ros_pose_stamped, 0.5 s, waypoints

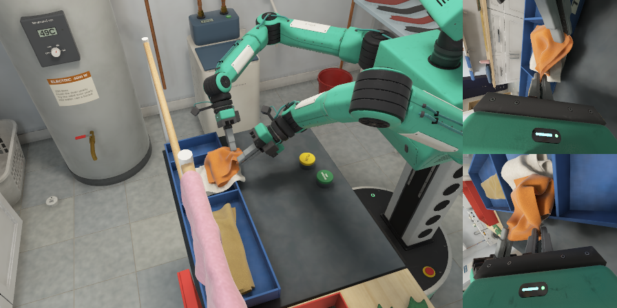R 614 -159 75, 0 69 -72, 0 -72 -69, 8. L 608 -69 106, 82 -1 -58, -58 0 -82, 3. Base. Camera 828 675 923, -17 -68 -71, -96 29 -5
right_pose: {position: {x: 0.6142, y: -0.1593, z: 0.0754}, orientation: {x: -0.928, y: 0.000, z: 0.002, w: 0.373}}
right_gripper: {position: 0.0076}
left_pose: {position: {x: 0.6084, y: -0.0692, z: 0.1056}, orientation: {x: -0.627, y: 0.629, z: -0.327, w: 0.322}}
left_gripper: {position: 0.0027}
base: {forward: 0.0000, left: 0.0000, turn_left: 0.000}

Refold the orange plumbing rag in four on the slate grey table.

right_pose: {position: {x: 0.6067, y: -0.1539, z: 0.0735}, orientation: {x: -0.910, y: 0.000, z: 0.001, w: 0.415}}
right_gripper: {position: 0.0155}
left_pose: {position: {x: 0.6050, y: -0.0739, z: 0.1012}, orientation: {x: -0.628, y: 0.628, z: -0.328, w: 0.322}}
left_gripper: {position: 0.0029}
base: {forward: 0.0000, left: -0.0004, turn_left: 0.000}
